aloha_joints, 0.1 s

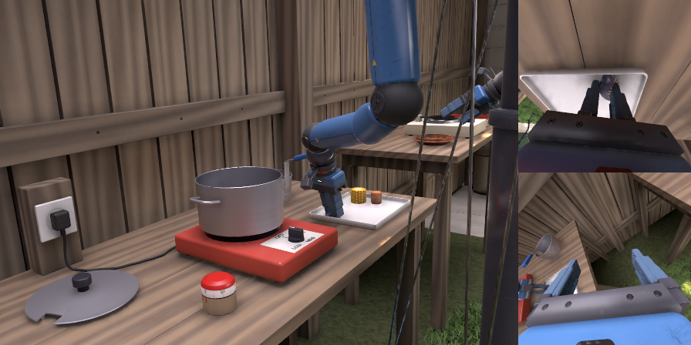R joints 38 -11 111 52 -80 133, 463 -296 233, 69 44 -57, 30 -90 -32, 94. L joints 7 -15 93 15 -74 -79, 340 191 23, 9 -25 -97, 93 36 0, 23. Torso joints 800. Base. Camera -745 715 423, 94 -27 -23, -29 -96 -6
[0.124, -0.268, 1.618, 0.268, -1.297, -1.387, 0.24, 0.664, -0.184, 1.933, 0.903, -1.398, 2.317, 1.00, 0.800, 0.000, 0.000, 0.000]

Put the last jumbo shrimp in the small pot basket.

[0.123, -0.286, 1.699, 0.264, -1.357, -1.370, 0.23, 0.665, -0.184, 1.933, 0.903, -1.399, 2.317, 1.00, 0.800, 0.000, 0.000, 0.000]
